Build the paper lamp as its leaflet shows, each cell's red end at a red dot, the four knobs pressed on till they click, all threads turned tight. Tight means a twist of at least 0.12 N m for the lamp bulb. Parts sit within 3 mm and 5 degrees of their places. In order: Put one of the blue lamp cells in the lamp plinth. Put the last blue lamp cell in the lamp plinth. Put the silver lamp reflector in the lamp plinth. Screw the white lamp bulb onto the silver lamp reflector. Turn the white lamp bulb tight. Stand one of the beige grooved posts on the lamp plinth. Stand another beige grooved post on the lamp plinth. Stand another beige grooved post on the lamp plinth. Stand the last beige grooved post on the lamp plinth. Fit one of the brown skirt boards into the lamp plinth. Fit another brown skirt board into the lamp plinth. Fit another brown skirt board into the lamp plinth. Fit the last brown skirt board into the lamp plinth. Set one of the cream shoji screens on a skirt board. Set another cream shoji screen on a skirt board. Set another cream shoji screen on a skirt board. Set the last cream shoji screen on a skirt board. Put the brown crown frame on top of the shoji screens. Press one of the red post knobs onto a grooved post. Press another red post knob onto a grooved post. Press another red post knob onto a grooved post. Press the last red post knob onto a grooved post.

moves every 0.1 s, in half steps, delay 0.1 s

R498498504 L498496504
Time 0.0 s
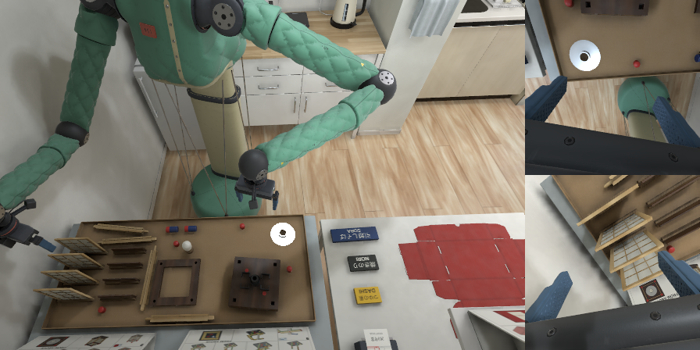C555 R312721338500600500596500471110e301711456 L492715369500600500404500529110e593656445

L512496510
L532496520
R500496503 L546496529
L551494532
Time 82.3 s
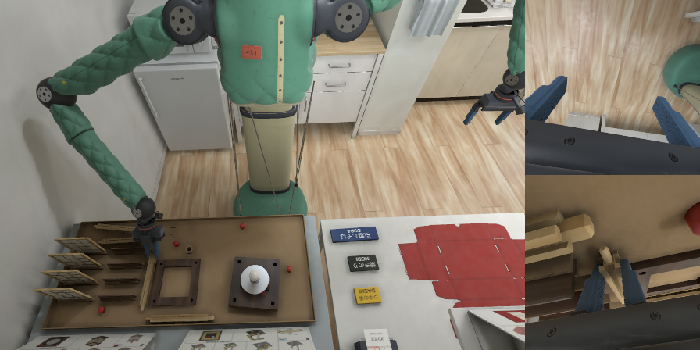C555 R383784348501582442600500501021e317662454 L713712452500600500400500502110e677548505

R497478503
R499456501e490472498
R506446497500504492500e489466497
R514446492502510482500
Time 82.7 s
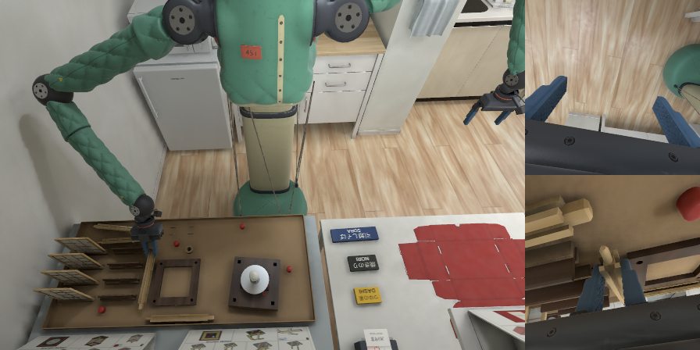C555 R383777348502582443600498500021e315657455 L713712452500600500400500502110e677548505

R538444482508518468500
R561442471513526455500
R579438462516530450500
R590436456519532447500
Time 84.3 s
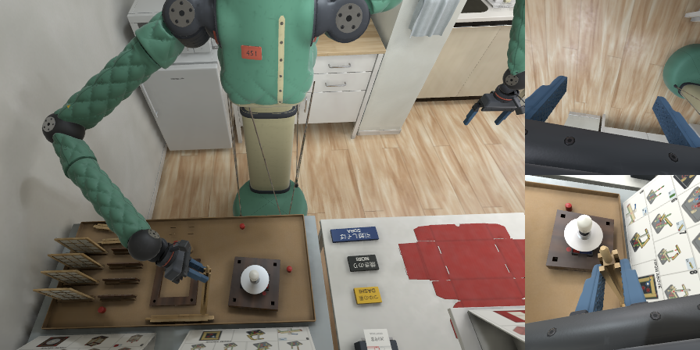C555 R457726310572567483504472404021e336671414 L713712452500600500400500502110e677548505

R565470470544518474500
R543488479536514480500
R520508492523508487500
R506518500510504493500
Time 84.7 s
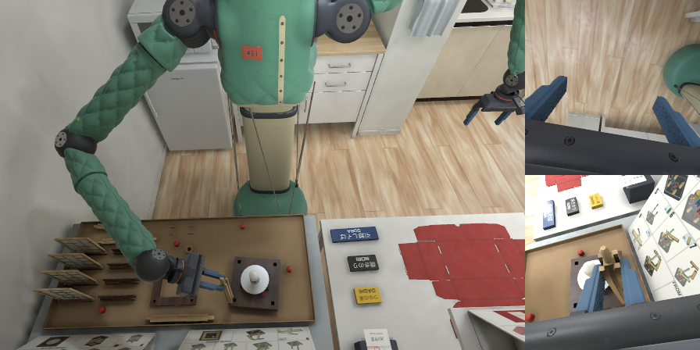C555 R468723305581558492492499400021e344676407 L714712452500600500400500502110e677548505

R498514504
R497504503
hold
hold
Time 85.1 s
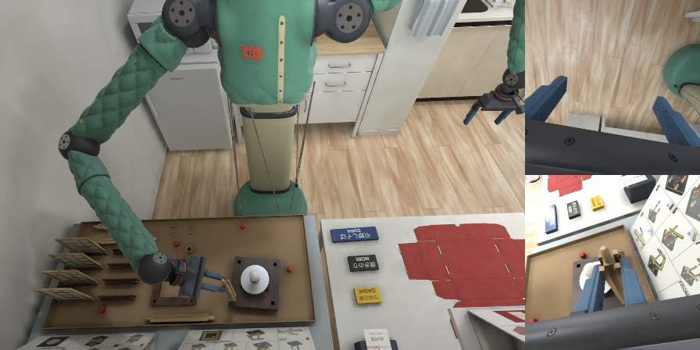C555 R468726305581558493491500400021e345678407 L713712452500600500400500502110e677548505

hold
R497502503
R498506504499500499500
R498508504
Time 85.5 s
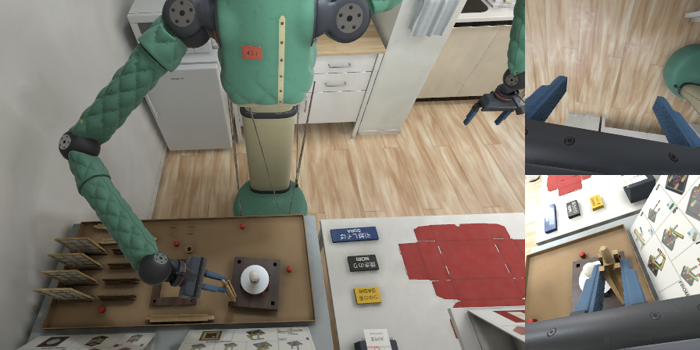C555 R468727305582557492491500400021e345678407 L713712452500600500400500502110e677548505

R497508503
R497508500
R499508501
R499508501
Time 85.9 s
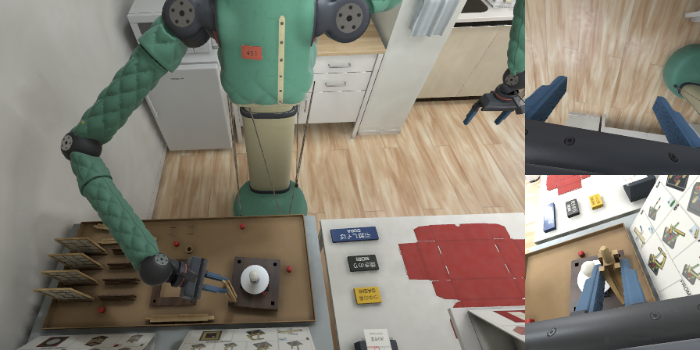C555 R468729305582557492491500400021e346679408 L713712452500600500400500502110e677548505

R497508503
R497508503
R498508504
R500508503
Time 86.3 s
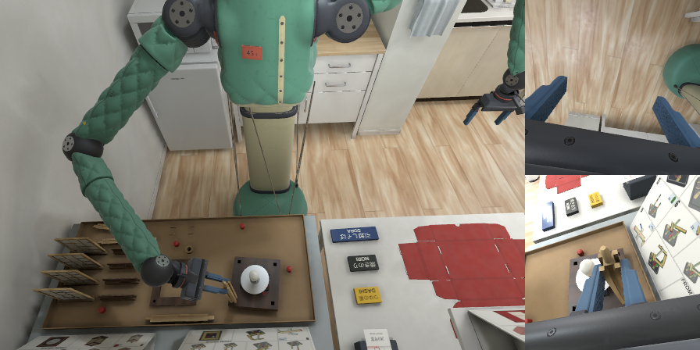C555 R468731305582557492491500400021e346680408 L713712452500600500400500502110e677548505

R499510501
R499510501
R497508503
R497498503
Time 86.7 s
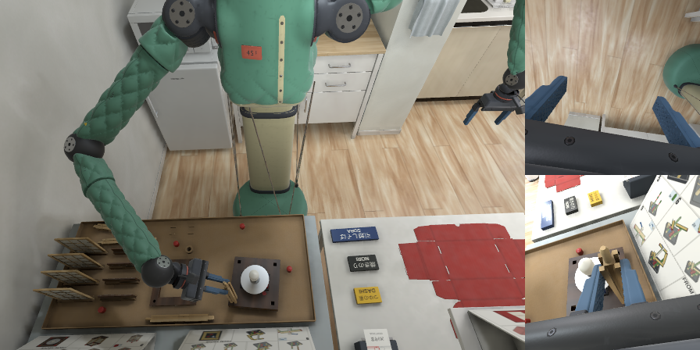C555 R468733305582557492491500400021e347681408 L713712452500600500400500502110e677548505

hold
hold
R499498501
hold
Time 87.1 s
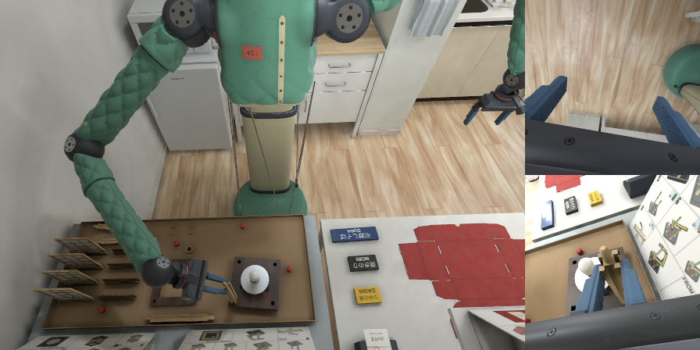C555 R468733305582557493491500400021e347681408 L713712452500600500400500502110e677548505

hold
R498498504500500500513
hold
hold
hold
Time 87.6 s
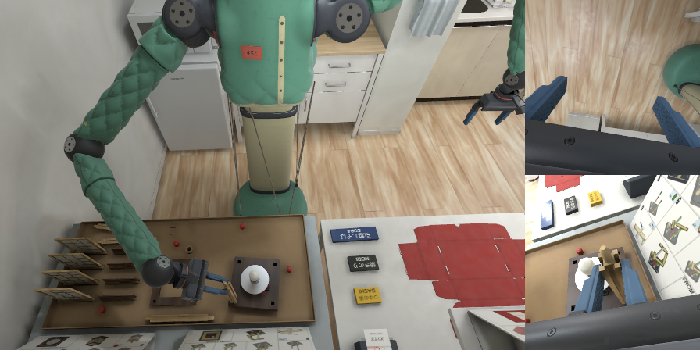C555 R468733305582557492491500400034e347681408 L713712452500600500400500502110e677548505

R489490502
R473478503
R459470505499500501482
R452468506
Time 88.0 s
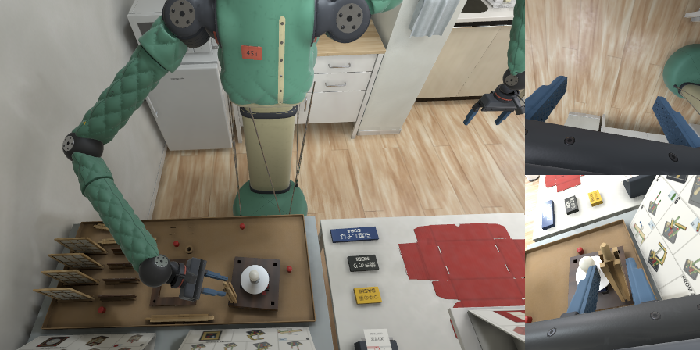C555 R465730305582557492491500400034e344679410 L713712452500600500400500502110e677548505

R446480503500500503500
R436502496501498510500
R424524488499498517500
R410544482500496524500e492476491
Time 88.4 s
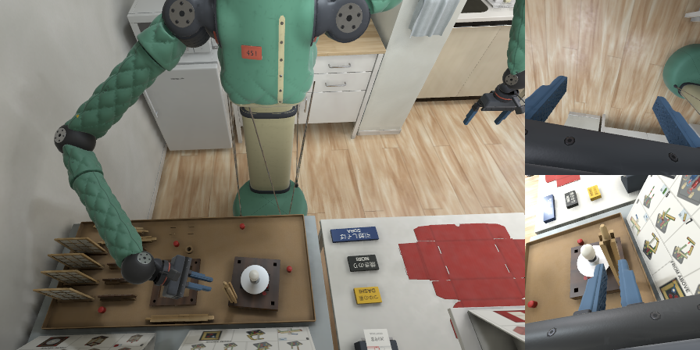C555 R452728305578562493492499400016e339674413 L713712452500600500400500502110e677548505

R399558479500496530500e495476486
R400562477500496530500e501482486
R399566479502496531500
R398564477500498533500
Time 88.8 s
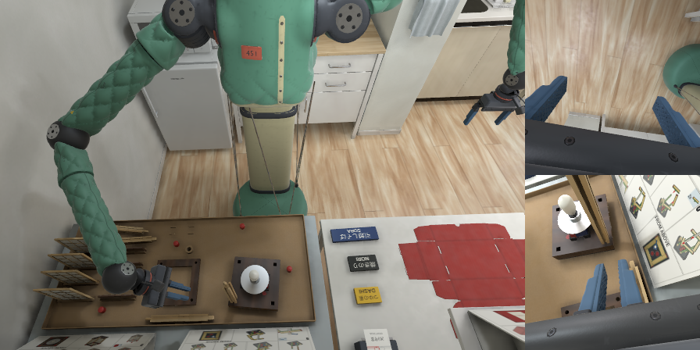C555 R431742300564577495495498400016e338670411 L713712452500600500400500502110e677548505

R398566477500496533500
R398566477500496533500
R400566477502496531500e518496470
R402568479502496531500
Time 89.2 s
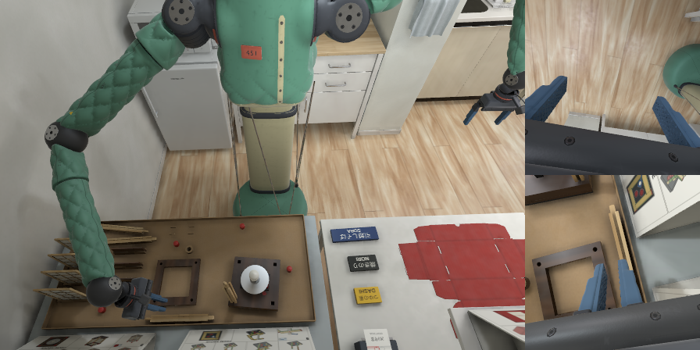C555 R409757295544590498498498400016e340669407 L713712452500600500400500502110e677548505

R414566481500496527500
R430562486499498523500
R455552492501498516500
R476544498
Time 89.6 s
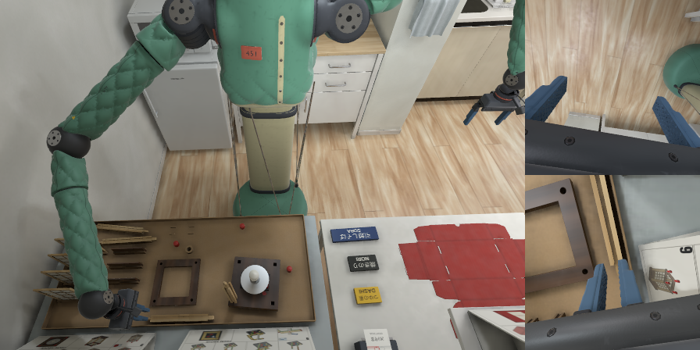C555 R391772291527596500501500400016e344671403 L713712452500600500400500502110e677548505

R493528501
hold
hold
hold
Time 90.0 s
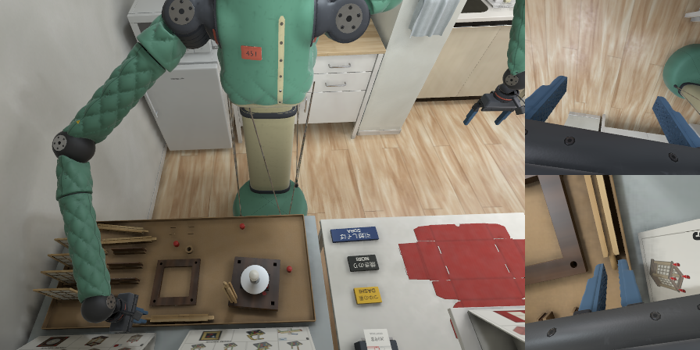C555 R390776291526597500501500400016e345673403 L713712452500600500400500502110e677548505

hold
hold
R499508501
R500520503
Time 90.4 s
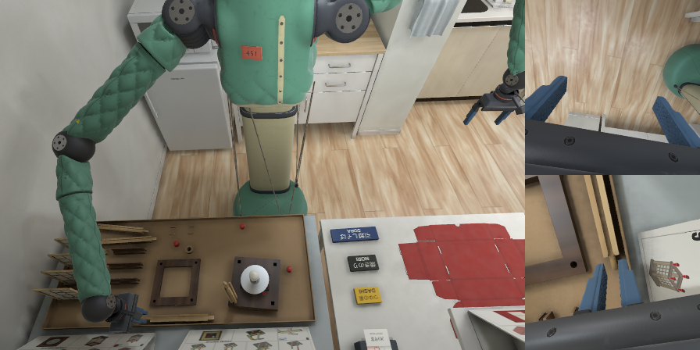C555 R390778291526597500501500400016e345673403 L713712452500600500400500502110e677548505

R500528503
R499530501e520512487
R499528501
R499522501
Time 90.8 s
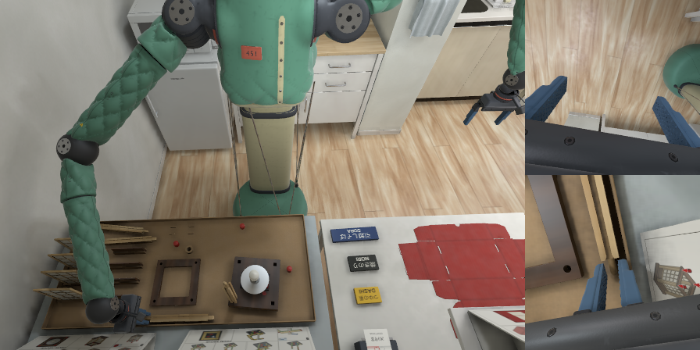C555 R391783291526597500501500400016e348675401 L713712452500600500400500502110e677548505

R498514504
hold
hold
R497498503499502501484
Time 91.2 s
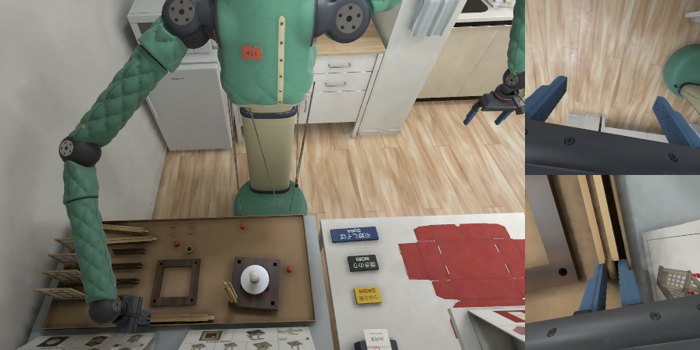C555 R391785291526597500501500400016e349676401 L713712452500600500400500502110e677548505

hold
R499498501500500500500
hold
hold
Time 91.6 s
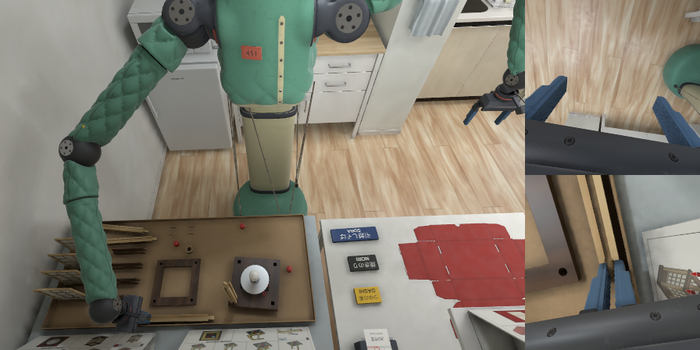C555 R391785291525597500500500400007e349676401 L713712452500600500400500502110e677548505

hold
R499476501
R500452503499498499500
R500432503493494498500
R508424506487490501500
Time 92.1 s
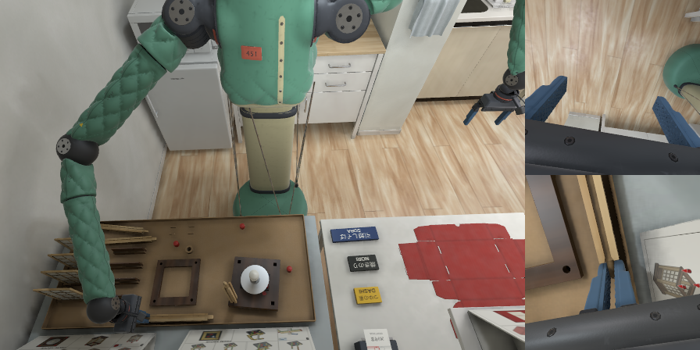C555 R391779291525597499502499400007e345673404 L713712452500600500400500502110e677548505

R526412514476482503500e456458526
R551410526466474507500
R569418540464472508500
R582428547466474510500
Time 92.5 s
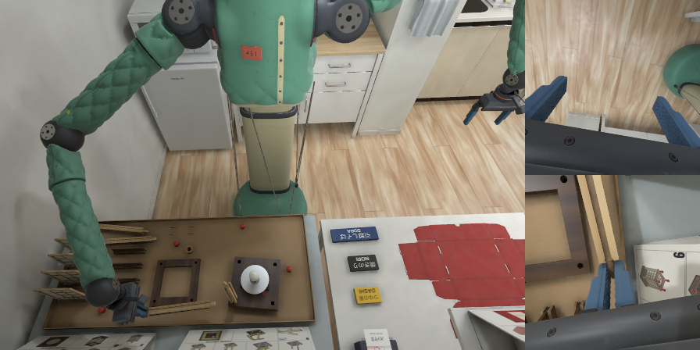C555 R399761295522596483517479404007e334664412 L713712452500600500400500502110e677548505

R587436548466474510500
R590442550467474511500
R587446550470476514500e494496508
R590444550468478516500
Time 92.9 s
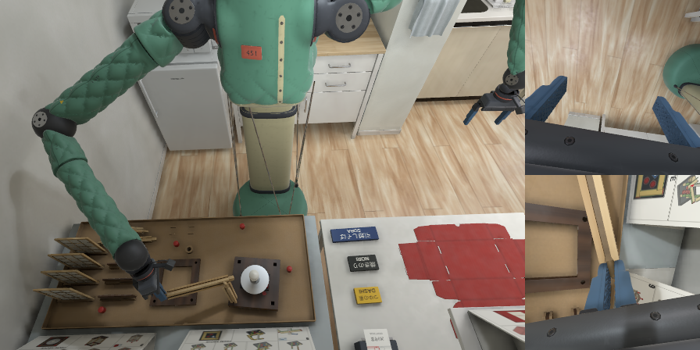C555 R421746306517590461541457419007e330661418 L713712452500600500400500502110e677548505

R590442548470478517500
R592442543469478520500e515514484
R598438532468478521500e527518467
R601436521469478523500e537524455
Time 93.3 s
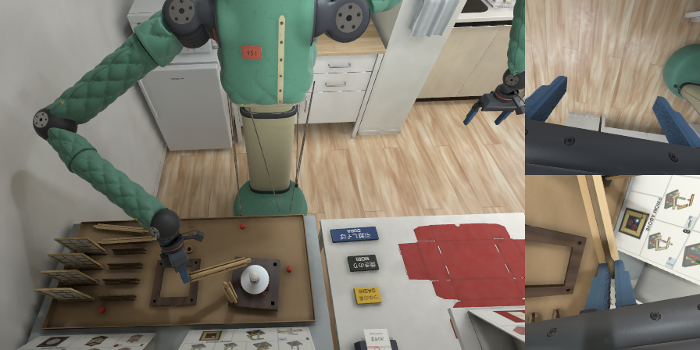C555 R438735314512583445557449436007e332663415 L713712452500600500400500502110e677548505

R600436508469478526500e551528443
R601436497469480526500e561526433
R598436486471484527500e571524424
R600434479471484527500e580518416
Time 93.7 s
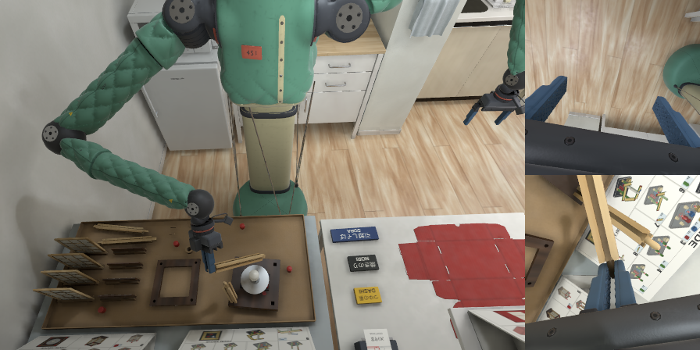C555 R461722314507570429576450458007e344669402 L714712452500600500400500502110e677548505

R600434473472484529500e590512412
R599436472473486530500e593504412
R600438470470488533500e603500411
R597452473470490536500e605500417
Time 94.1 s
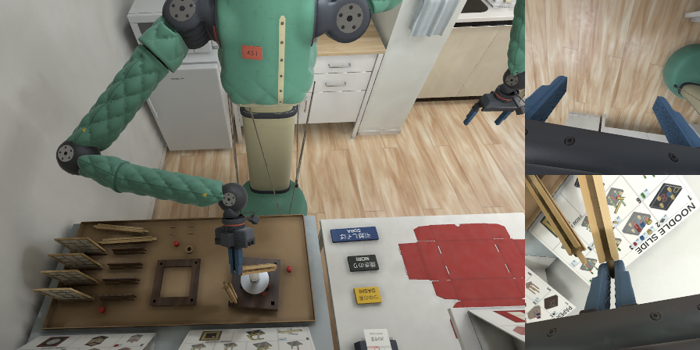C555 R483708307501555416590463477007e363670383 L713712452500600500400500502110e677547505

R583474478472490537500e601498429
R566502480472492537500e587500444
R544532486473494536500e574510462
R524554494476496533500e560518477
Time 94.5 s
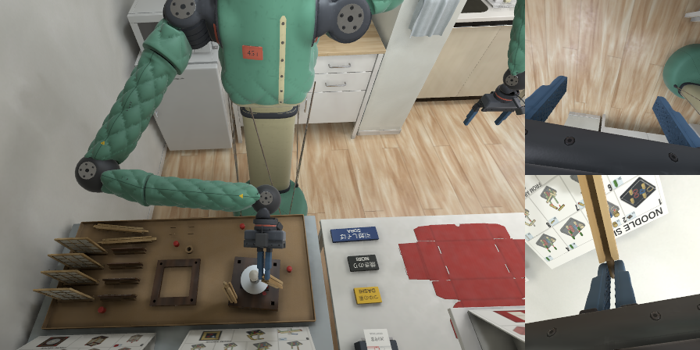C555 R501707301493533406599489489007e381670371 L714712452500600500400500502110e677547505

R510556499485498522500e542520489
R501540501494498511500
R497522503
hold
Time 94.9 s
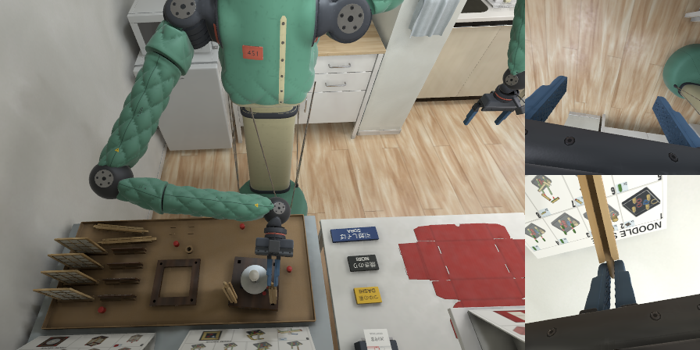C555 R503716301491525404600500491007e385673370 L713712452500600500400500502110e676547505

hold
hold
hold
hold
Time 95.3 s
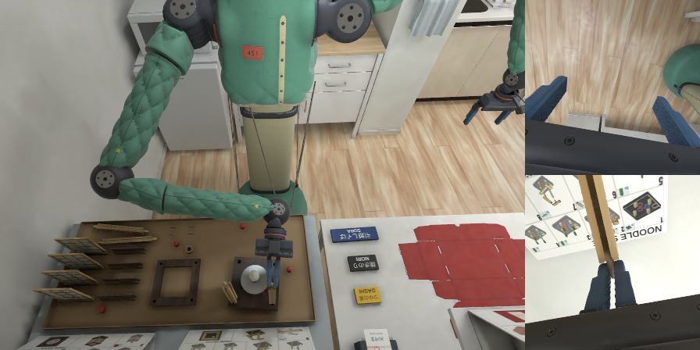C555 R503717301492525404600500491007e386673370 L714712452500600500400500502110e677547505

R497498503
R497504500
R497508500
R499508501
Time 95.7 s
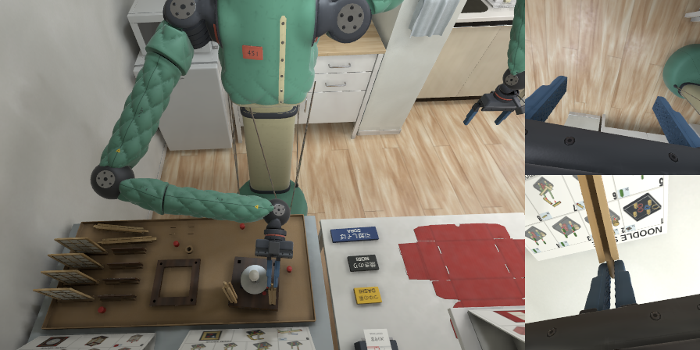C555 R503718300491525404600500491007e386674370 L713712452500600500400500502110e677547505

R497508503
R497508503
R497510503
R498510504e514504495
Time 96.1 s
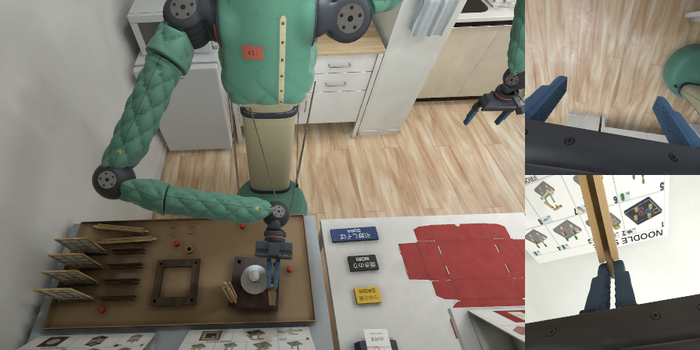C555 R503720300492525404600500491007e386675371 L713712452500600500400500502110e677547505

R498508504
R499506501
R499508501
R497508503
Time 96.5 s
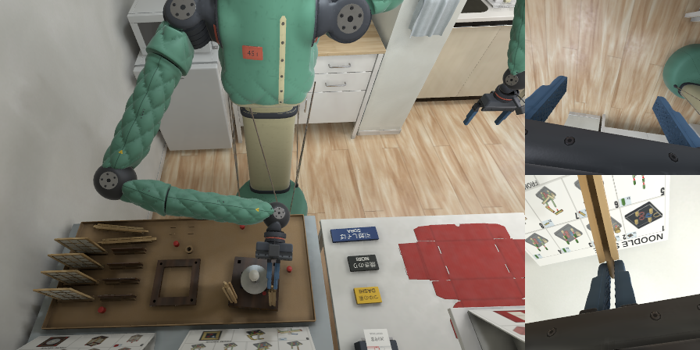C555 R503723300492525404600500491007e387676371 L713712452500600500400500502110e676547505

R497508503
R497508503
R497496503
hold
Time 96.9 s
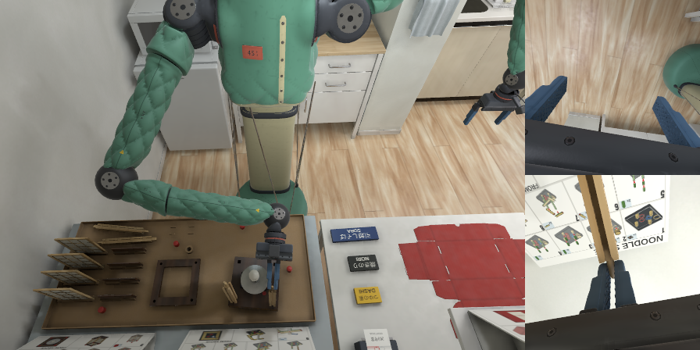C555 R503723301492525403600500491007e387677371 L713712452500600500400500502110e677547505

hold
hold
hold
hold
